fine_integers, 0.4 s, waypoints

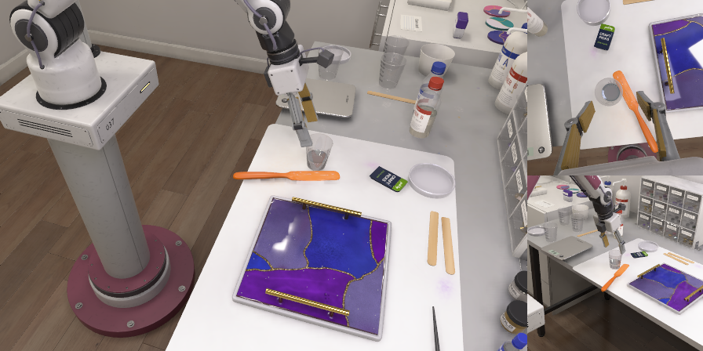R 617 39 124, 35 2 -93, 8 -100 1, 84. Camera 737 -727 721, -20 69 -70, 96 30 2
61723,3886,12444,-30806,-1263,-5666,8354

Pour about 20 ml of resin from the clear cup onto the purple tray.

60933,5422,12444,-30711,-1370,-5614,8353
